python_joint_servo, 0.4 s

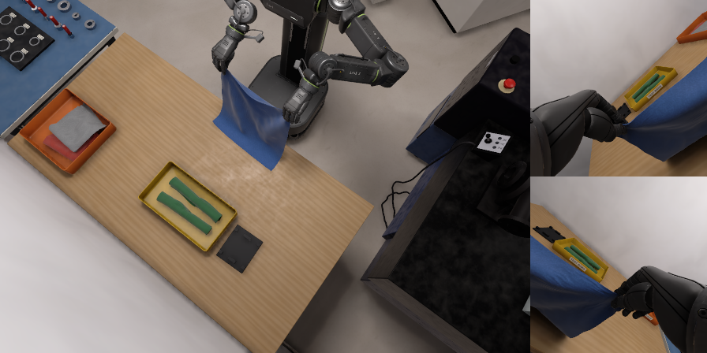R joints 140 13 -119 110 76 -68 106, 518 2 1089, 28 -3 -96, 95 -11 28, 0, tips 13 40 104, 19 46 107, 3 40 106, -11 38 102, -23 40 92. L joints 83 68 -58 114 65 -72 38, 551 284 1090, 28 -3 -96, -95 11 -28, 0, tips 12 -36 104, 19 -42 105, 3 -38 106, -11 -38 102, -24 -40 92. Torso joints 650. Base. Camera 1012 503 2095, -24 -16 -96, -55 83 0
right.servo_j([2.444, 0.221, -2.086, 1.925, 1.334, -1.191, 1.847])
right.gripper.move(0.000)
right.move_thumb(0.013, 0.040, 0.104)
right.move_index(0.019, 0.046, 0.107)
right.move_middle(0.003, 0.040, 0.106)
right.move_ring(-0.011, 0.038, 0.102)
right.move_little(-0.023, 0.040, 0.092)
left.servo_j([1.448, 1.186, -1.007, 1.993, 1.138, -1.260, 0.669])
left.gripper.move(0.000)
left.move_thumb(0.012, -0.036, 0.104)
left.move_index(0.019, -0.042, 0.105)
left.move_middle(0.003, -0.038, 0.106)
left.move_ring(-0.011, -0.038, 0.102)
left.move_little(-0.024, -0.040, 0.092)
torso.move(0.650)
base.move(0.000, 0.000, 0.000)

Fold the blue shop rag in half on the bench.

right.servo_j([2.449, 0.217, -2.085, 1.930, 1.345, -1.192, 1.851])
right.move_thumb(0.019, 0.079, 0.079)
right.move_index(0.015, 0.019, 0.093)
right.move_middle(0.005, 0.028, 0.099)
right.move_little(-0.024, 0.040, 0.092)
left.servo_j([1.445, 1.195, -1.005, 2.001, 1.149, -1.264, 0.668])
left.move_thumb(0.018, -0.072, 0.080)
left.move_index(0.014, -0.018, 0.092)
left.move_middle(0.005, -0.027, 0.099)
left.move_ring(-0.011, -0.039, 0.102)
left.move_little(-0.023, -0.040, 0.092)
